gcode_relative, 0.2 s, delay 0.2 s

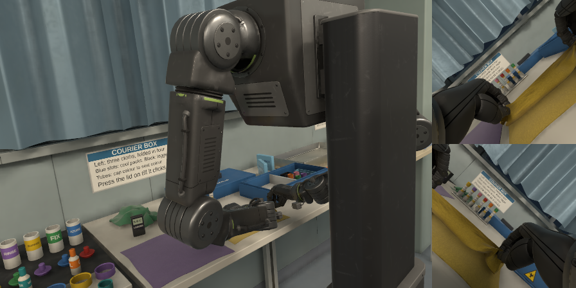R 342 -238 36, 56 1 -83, 83 2 56, 0, tips 13 37 102, 15 49 105, 4 48 105, -11 44 102, -23 45 92. L 348 -44 37, 55 -9 -83, -82 12 -56, 0, tips 12 -39 102, 18 -48 105, 3 -47 104, -10 -43 102, -23 -44 92. Base. Camera -352 564 473, 76 -63 -19, -65 -75 -10

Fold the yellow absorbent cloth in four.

T1 G91 G1 X4.0 Y-0.8 Z7.9 A-0.1 B1.5 C0.1 S0.0
T2 G91 G1 X7.6 Y-0.7 Z12.0 A0.1 B1.3 C0.5 S0.0
